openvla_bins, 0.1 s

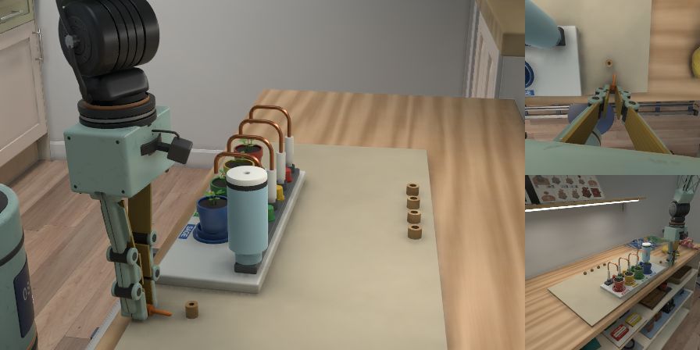R -160 156 999, 4 93 36, -33 35 -88, 13. Base. Camera 1412, -1 -93 -37

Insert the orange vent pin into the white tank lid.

128 124 127 128 128 128 11 128 128 128
